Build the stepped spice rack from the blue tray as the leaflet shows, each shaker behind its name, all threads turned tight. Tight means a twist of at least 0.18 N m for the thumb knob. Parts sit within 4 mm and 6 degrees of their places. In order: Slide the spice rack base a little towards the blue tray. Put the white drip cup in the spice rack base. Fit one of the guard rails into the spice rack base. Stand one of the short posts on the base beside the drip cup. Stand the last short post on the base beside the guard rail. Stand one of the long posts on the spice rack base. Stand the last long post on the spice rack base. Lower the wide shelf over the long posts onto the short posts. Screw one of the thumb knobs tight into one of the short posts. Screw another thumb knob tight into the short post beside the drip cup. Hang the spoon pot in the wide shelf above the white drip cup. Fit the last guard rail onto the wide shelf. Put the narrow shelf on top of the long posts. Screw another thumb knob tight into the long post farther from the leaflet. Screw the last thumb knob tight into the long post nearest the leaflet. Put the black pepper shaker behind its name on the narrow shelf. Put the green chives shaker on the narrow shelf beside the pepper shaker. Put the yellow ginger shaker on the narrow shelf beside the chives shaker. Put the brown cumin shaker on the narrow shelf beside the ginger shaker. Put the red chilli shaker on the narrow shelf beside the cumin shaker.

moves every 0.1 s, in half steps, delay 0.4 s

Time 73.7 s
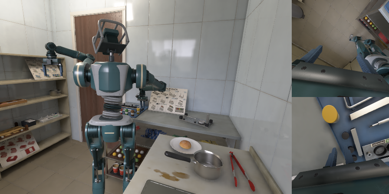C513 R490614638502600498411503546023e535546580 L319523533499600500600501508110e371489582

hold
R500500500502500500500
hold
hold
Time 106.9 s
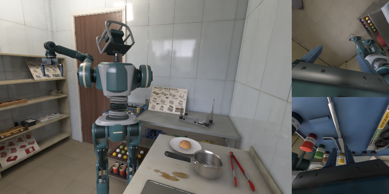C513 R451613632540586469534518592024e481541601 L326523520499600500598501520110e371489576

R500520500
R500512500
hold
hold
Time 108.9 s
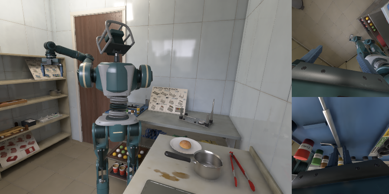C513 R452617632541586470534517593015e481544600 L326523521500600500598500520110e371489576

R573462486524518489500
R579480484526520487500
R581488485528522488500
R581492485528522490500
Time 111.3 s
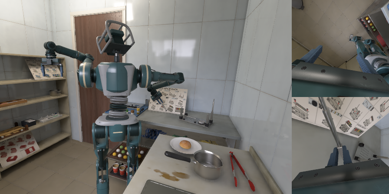C513 R549592614557575535581441494015e575522557 L326523520500600500598500520110e371489576

R581490485533514511500e506496400
R579490484533514512500
R579488482533514512500
R579488484533514512500
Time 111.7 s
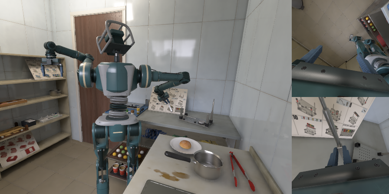C513 R566590611557568546582451471015e580519536 L326523520500600500598500520110e371489576

R579490484533512512500
R579490484533512512500e483510429 Le500500500
R579492484532512514500e481520433
R575496484530510516500e480528443
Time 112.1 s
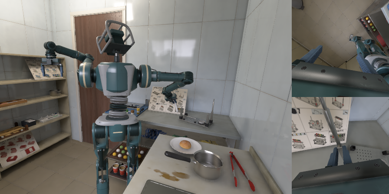C513 R583588607556561556582468452015e579518517 L326523520499600500598500520110e371489576

R569502485528508514500e482528455
R550504489521506511500e486526470
R531504492511504506500
R512502498506502503500
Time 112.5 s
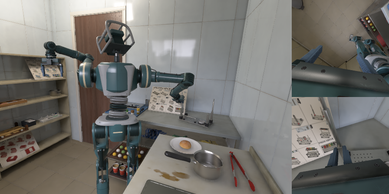C513 R601586604555553565580490440015e575521503 L326523520500600500598500520110e371489576

hold
R500500500
hold
hold
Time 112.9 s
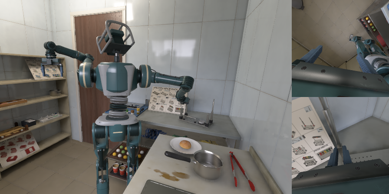C513 R608587602554549568578501437015e573526498 L326523520499600500598500520110e371489576

R500502500
R500506500
R498512500
R498516500498500500500
R500514500
R500512500
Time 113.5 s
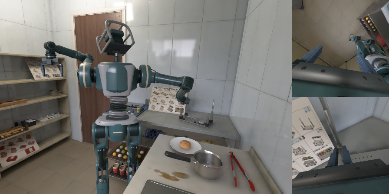C513 R608588602554549568578501437015e573526498 L326523520499600500598500520110e371489576

R500510500
hold
R500510500
hold
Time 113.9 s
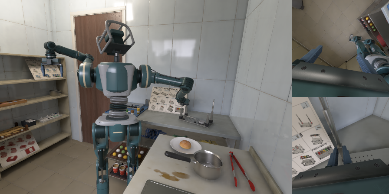C513 R608591602555549568578500437015e573528499 L326523520500600500598500520110e371489576

hold
R500506498
R500504500
R500498500
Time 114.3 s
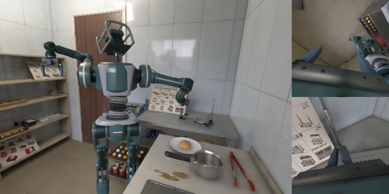C513 R608591603555548568578500437015e573529499 L326523520500600500598500520110e371489576

R498492500
R498490500
R500492500
hold
hold
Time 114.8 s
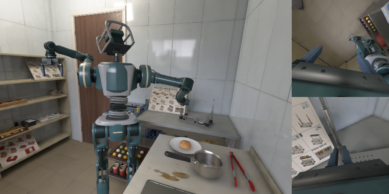C513 R608590603554549568578501437015e573527499 L326523521499600500598501520110e371489576

R500498500
hold
hold
R500496500
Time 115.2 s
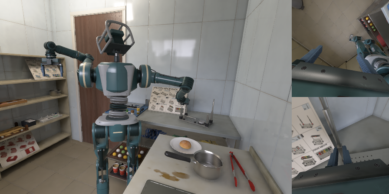C513 R608589603554549568578501437015e573526499 L326523521499600500598501520110e371489576

R500492500498498502500
R502488500
R502488500497500504500
R500488502497500504500
R500492502
R500496500498500500500
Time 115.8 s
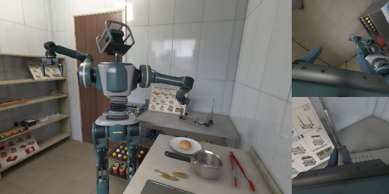C513 R608588603553550568578501438015e574524499 L326523520499600500598501520110e371489576

hold
hold
R500500500
hold
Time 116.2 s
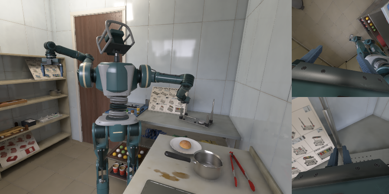C513 R608586603553553567578501438015e574521500 L326523521499600500598501520110e371489576

R500502500500500502500
R500508500
R502512500500500502500
R502516500498498502500
R500516500
R500514500
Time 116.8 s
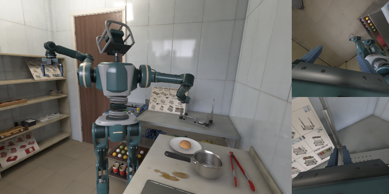C513 R608586603552553567578501438015e574521500 L326523520499600500598501520110e371489576

R500508502
R500504500
R500502500
hold
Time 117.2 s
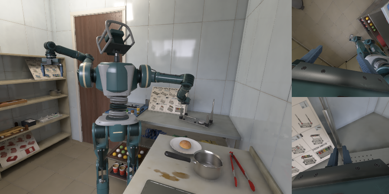C513 R609590603551554567579501438015e575522501 L326523521499600500598500520110e371489576

R500500500
hold
hold
R500504500
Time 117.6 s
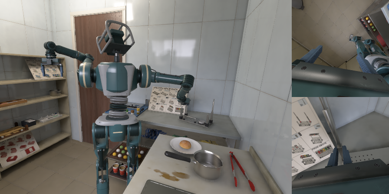C513 R609591603551554567579501438015e575523502 L326523520499600500598500520110e371489576

R500510500
R500520500
R500528500
R498536498
R499542496
R499540496495500507500
R501530496
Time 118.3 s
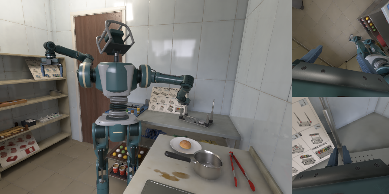C513 R609591604552552568579501438016e575525502 L325523520500600500598500520110e371489576

hold
hold
hold
R499524496
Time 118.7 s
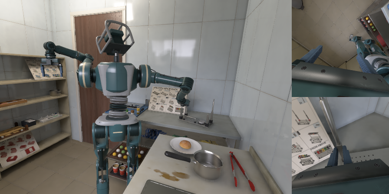C513 R609594604553551568579501438016e574528502 L325523520500600500598500520110e371489576

R499520496
R498510498
R498502498
R498490498
R498480498
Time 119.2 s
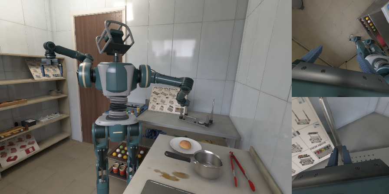C513 R609594603552551568579501438015e574528502 L325523520500600500598500520110e371489576

R498474500
R500478500
R502484500
R502488500
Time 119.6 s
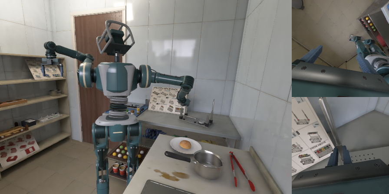C513 R609592603551554567579502438015e575523502 L326523521499600500598501520110e371489576

R500494500
hold
hold
R498498498500500502500
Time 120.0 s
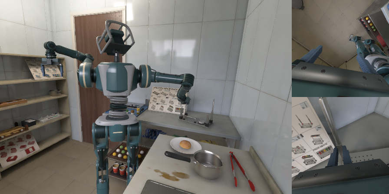C513 R609588603551555567579502438015e575521501 L326522521499600500598501520110e371489576

R495496495497500504500
R493496495495500505500
R495496495
R496496497
hold
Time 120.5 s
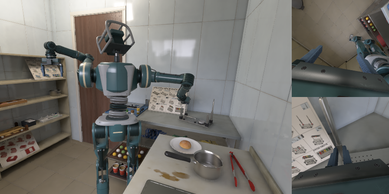C513 R608588603550555566579502438015e575519501 L326523521499600500598501520110e371489576

hold
hold
R500504500
R498506498
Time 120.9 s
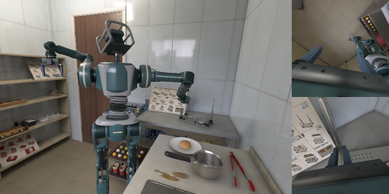C513 R607587602549557565579503438015e575517501 L326523520499600500598501520110e371489576

R496512497502498500500
R496516497502498498500
R500518498
R500516498
R500510500
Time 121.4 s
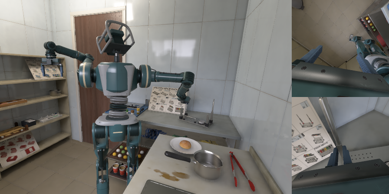C513 R607588602549557566579503439015e575519501 L326523521499600500598501520110e371489576

R500506500
hold
hold
hold
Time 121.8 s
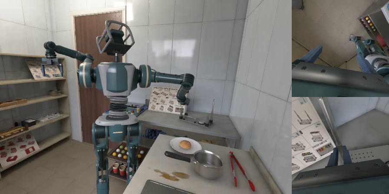C513 R607591601549556566579503439015e574522501 L326523521499600500598501520110e371489576

R500504500
R500510500
R500516500
R498520500
R498522500
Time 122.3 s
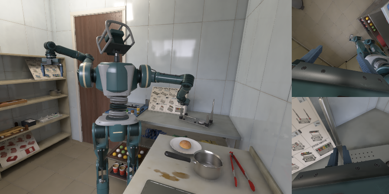C513 R607592601549556566579503439015e575522501 L326523520499600500598500520110e371489576

R500518500
R502512502
R502508502
hold
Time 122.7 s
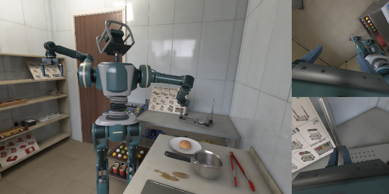C513 R607596601549556566579503439015e574525501 L326523520499600500598500520110e371489576

hold
hold
R500502500
hold
